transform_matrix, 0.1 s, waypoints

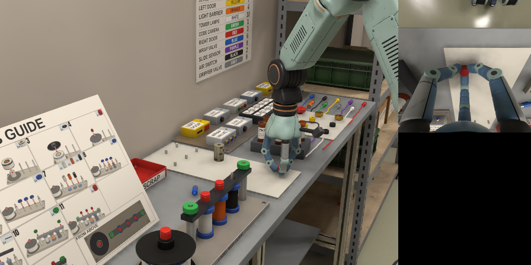R 351 -208 23, 0 1 -100, 48 87 1, 12, tips 0 -15 146, 12 7 146, -12 7 146. Base. Camera -57 858 543, 49 -80 -35, -85 -52 0
matrix: -0.875 0.485 -0.001 0.351 0.485 0.875 0.007 -0.208 0.004 0.006 -1.000 0.023; gripper: 0.012; thumb: 0.000 -0.015 0.146; index: 0.012 0.007 0.146; middle: -0.012 0.007 0.146
base: 0.000 0.000 0.000

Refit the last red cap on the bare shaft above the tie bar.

matrix: -0.870 0.494 0.000 0.351 0.494 0.870 0.012 -0.208 0.006 0.010 -1.000 0.024; gripper: 0.001; thumb: 0.000 0.001 0.137; index: -0.008 -0.005 0.133; middle: 0.009 -0.005 0.132
